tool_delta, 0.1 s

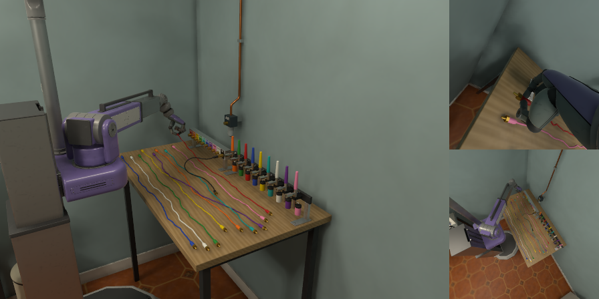R -272 681 1957, -7 98 -19, 94 13 33, 0, tips 17 38 104, 19 56 103, 7 32 72, -8 28 66, -17 31 57. Base. Camera 742, 0 36 93, 100 0 0

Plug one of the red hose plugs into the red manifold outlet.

R489493464506506530501t504524479i505478481m500500497r500500498l500500500 B500500500
